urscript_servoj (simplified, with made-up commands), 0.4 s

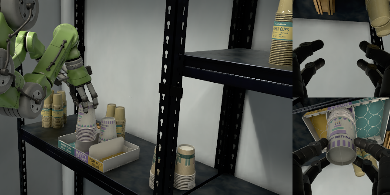R joints -27 -36 78 82 111 144 69, 433 -74 880, 29 -8 -95, 26 97 0, 41, tips 19 -28 147, 18 29 147, -18 27 146, -18 -27 147. L joints 2 -25 50 102 152 98 58, 559 203 905, 72 -1 -70, 2 100 0, 59, tips 18 38 147, 18 -37 147, -18 -38 147, -18 38 147. Torso joints 628. Base. Camera -327 -954 1215, 76 60 -25, 63 -77 5
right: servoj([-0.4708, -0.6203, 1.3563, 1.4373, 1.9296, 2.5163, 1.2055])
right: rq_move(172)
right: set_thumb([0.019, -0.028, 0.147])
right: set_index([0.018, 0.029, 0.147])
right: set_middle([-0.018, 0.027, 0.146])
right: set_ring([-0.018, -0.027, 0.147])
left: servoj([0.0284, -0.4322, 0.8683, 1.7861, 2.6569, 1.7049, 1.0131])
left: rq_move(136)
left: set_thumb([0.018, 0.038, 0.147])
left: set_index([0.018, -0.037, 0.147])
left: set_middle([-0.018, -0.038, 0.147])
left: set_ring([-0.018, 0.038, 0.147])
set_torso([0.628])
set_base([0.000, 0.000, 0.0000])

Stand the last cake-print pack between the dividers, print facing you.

right: servoj([-0.4492, -0.5502, 1.2782, 1.4257, 1.9757, 2.4585, 1.2416])
right: rq_move(202)
right: set_thumb([0.019, -0.024, 0.146])
right: set_index([0.018, 0.022, 0.145])
right: set_middle([-0.018, 0.022, 0.145])
right: set_ring([-0.018, -0.022, 0.145])
left: servoj([0.0284, -0.4311, 0.8679, 1.7847, 2.6572, 1.7046, 1.0132])
left: rq_move(135)
left: set_index([0.018, -0.038, 0.147])
set_base([0.000, 0.000, 0.0001])
